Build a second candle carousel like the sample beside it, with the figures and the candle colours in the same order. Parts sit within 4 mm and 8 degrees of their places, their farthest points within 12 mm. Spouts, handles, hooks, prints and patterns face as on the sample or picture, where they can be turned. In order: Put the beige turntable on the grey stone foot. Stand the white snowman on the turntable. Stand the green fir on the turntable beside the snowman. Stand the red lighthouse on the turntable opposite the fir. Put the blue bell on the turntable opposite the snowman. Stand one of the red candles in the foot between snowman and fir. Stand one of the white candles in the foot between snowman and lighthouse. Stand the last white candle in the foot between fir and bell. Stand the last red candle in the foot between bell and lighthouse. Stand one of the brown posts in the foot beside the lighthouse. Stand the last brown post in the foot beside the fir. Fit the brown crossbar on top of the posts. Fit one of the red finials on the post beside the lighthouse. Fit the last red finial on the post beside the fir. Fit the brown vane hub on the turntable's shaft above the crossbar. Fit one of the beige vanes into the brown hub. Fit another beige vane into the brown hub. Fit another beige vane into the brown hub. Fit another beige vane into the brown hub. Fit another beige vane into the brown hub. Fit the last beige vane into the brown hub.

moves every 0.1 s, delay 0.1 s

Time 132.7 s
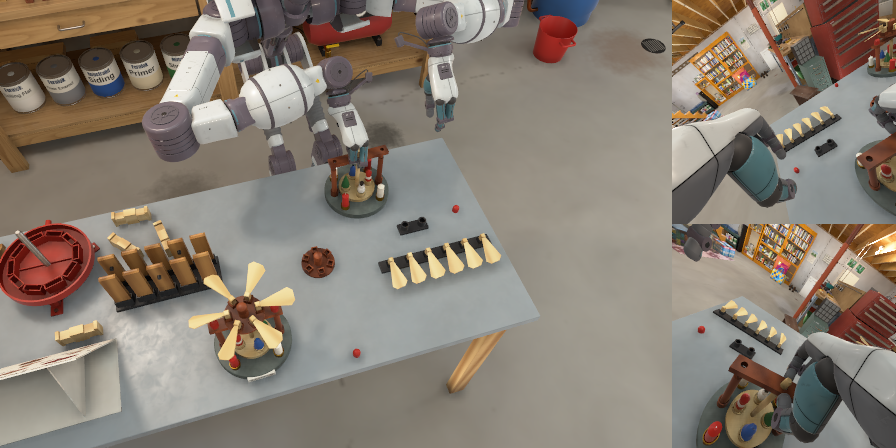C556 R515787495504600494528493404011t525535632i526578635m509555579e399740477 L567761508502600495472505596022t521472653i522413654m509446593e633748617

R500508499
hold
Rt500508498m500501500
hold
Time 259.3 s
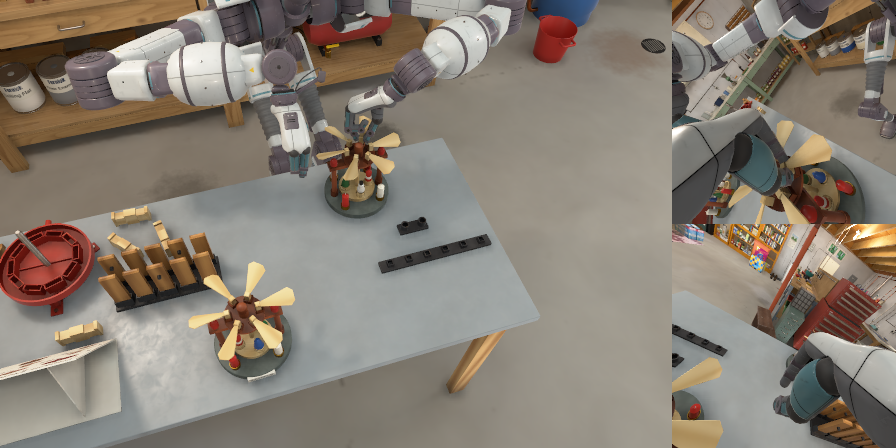C556 R478761467501600495515495401007t521539654i523578655m509554593e357716497 L518777507496598479599502489000t522455653i524428654m509445591e624734592

Lm500500496
Lm500500496
Lm500500496
L500501500t503472488i505528487m500500496
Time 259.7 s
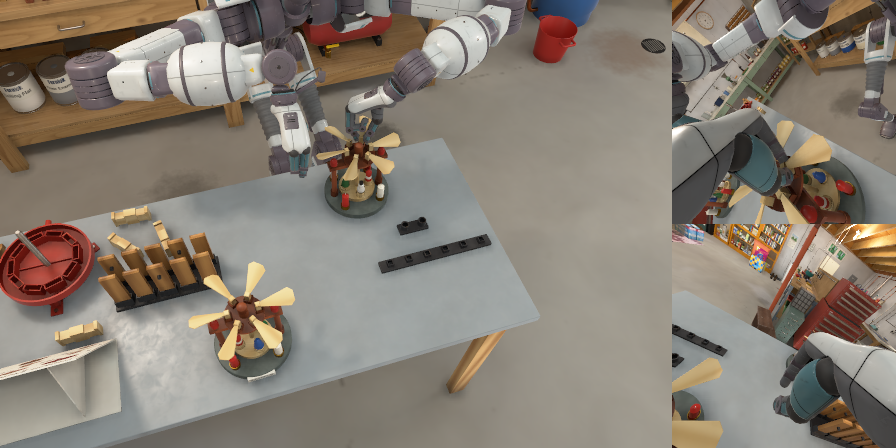C556 R477761467501600495515495401007t521539654i523578655m509554593e357716497 L518777507496598479599502489000t521455653i524428655m509446586e624734592

L500504500t504468486i506531485m500500496
L500507499t504467486i506532485m500500496
L500508499m500500496e500499500
L500510499m500499497e499499499
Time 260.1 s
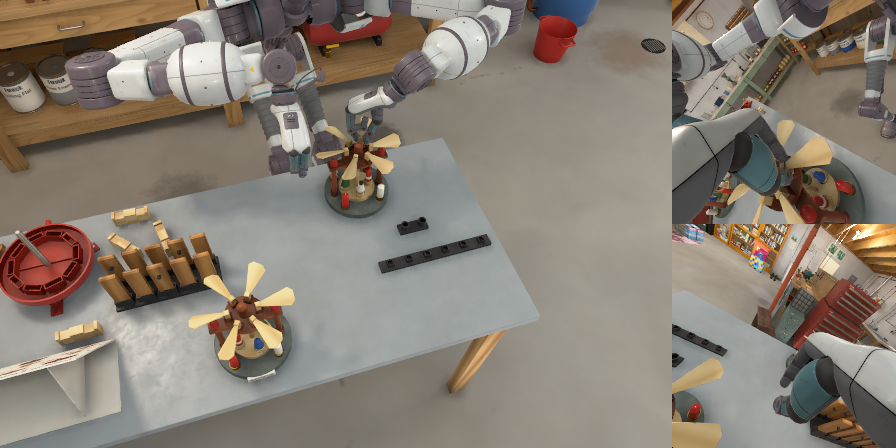C556 R477761467501600495515495401007t521539654i523578655m509554593e357716497 L518778507496598479599502489000t520454652i525429654m509446582e624735592

L500510499t506468486e500501500
L500509499e500505499
L500508499
L500506499
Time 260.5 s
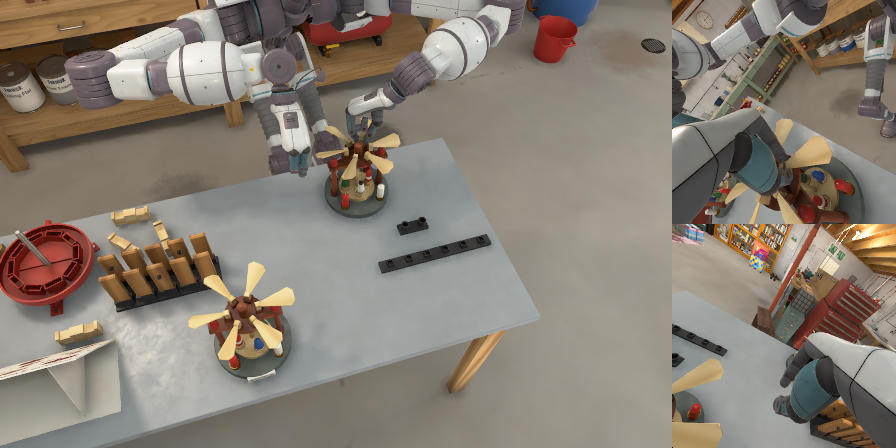C556 R477761468501600495515495401007t521539654i523578655m509554593e357716497 L518779507496598479599502489000t520454652i525429654m509445579e624734592

L500502499
L500500499
hold
hold
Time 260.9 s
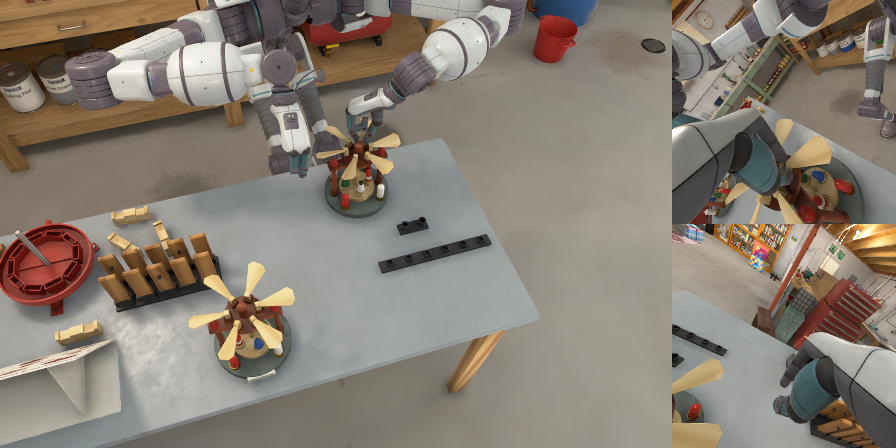C556 R477761467501600495515495401007t521539654i523578655m509554593e357716497 L518779507496598479599502489000t521454652i525429654m509445579e624735592

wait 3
L499500499502498500500
L499500498503497500500
L499500498503496500500
L500500498502496501500
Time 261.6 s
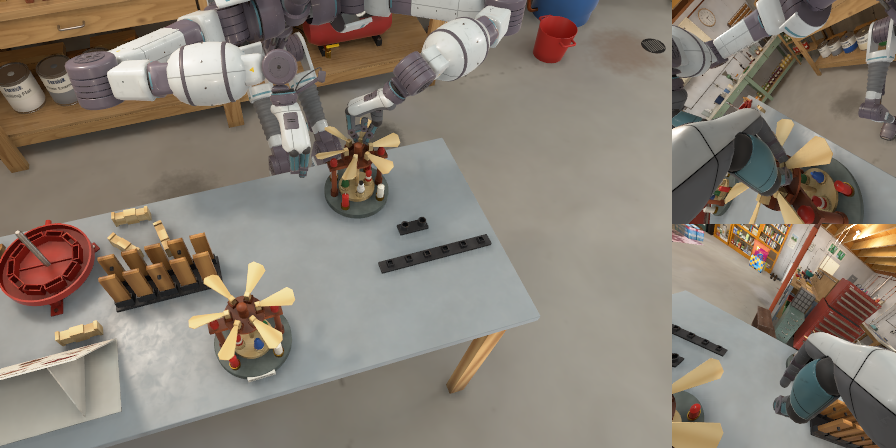C556 R478761467501600495515495401007t521539654i523578655m509554593e357716497 L518778507496598481600502492000t520454652i525429654m509445579e624734591

L500500499502497501500
L501500499
L500500499
hold
